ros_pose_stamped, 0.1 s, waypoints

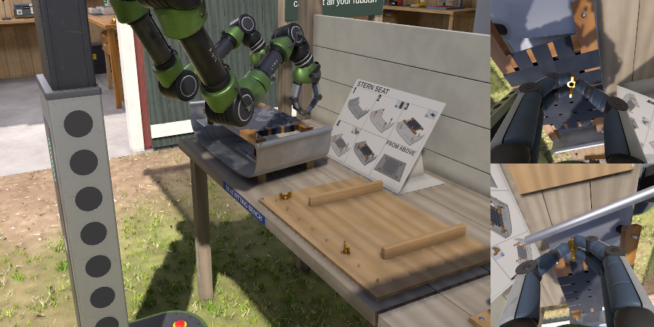R 589 53 985, -5 -1 -100, -99 10 5, 4, tips 0 -13 145, 12 9 146, -12 8 146. L 601 380 988, -3 0 -100, 94 -35 -3, 4, tips 0 13 145, 12 -9 146, -12 -9 147. Base. Camera -248 -1276 1401, 40 85 -36, 90 -43 -2
right_pose: {position: {x: 0.5892, y: 0.0535, z: 0.9849}, orientation: {x: 0.671, y: -0.741, z: -0.014, w: 0.020}}
right_gripper: {position: 0.0044}
right_thumb: {thumb_x: 0.0000, thumb_y: -0.0127, thumb_z: 0.1445}
right_index: {index_x: 0.0115, index_y: 0.0091, index_z: 0.1459}
right_middle: {middle_x: -0.0115, middle_y: 0.0084, middle_z: 0.1463}
left_pose: {position: {x: 0.6014, y: 0.3798, z: 0.9881}, orientation: {x: -0.822, y: -0.569, z: 0.013, w: 0.011}}
left_gripper: {position: 0.0043}
left_thumb: {thumb_x: 0.0000, thumb_y: 0.0125, thumb_z: 0.1451}
left_index: {index_x: 0.0115, index_y: -0.0089, index_z: 0.1458}
left_middle: {middle_x: -0.0115, middle_y: -0.0089, middle_z: 0.1465}
base: {forward: 0.0000, left: 0.0000, turn_left: 0.000}

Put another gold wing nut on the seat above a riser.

right_pose: {position: {x: 0.6236, y: 0.1006, z: 0.9862}, orientation: {x: 0.689, y: -0.724, z: -0.013, w: 0.017}}
right_gripper: {position: 0.0000}
right_thumb: {thumb_x: 0.0000, thumb_y: -0.0010, thumb_z: 0.1399}
right_index: {index_x: 0.0115, index_y: 0.0004, index_z: 0.1421}
right_middle: {middle_x: -0.0115, middle_y: -0.0002, middle_z: 0.1424}
left_pose: {position: {x: 0.6296, y: 0.4350, z: 0.9877}, orientation: {x: -0.808, y: -0.589, z: 0.009, w: 0.013}}
left_gripper: {position: 0.0000}
left_thumb: {thumb_x: 0.0000, thumb_y: 0.0011, thumb_z: 0.1406}
left_index: {index_x: 0.0115, index_y: 0.0017, index_z: 0.1411}
left_middle: {middle_x: -0.0115, middle_y: 0.0019, middle_z: 0.1416}
base: {forward: 0.0004, left: -0.0002, turn_left: 0.000}
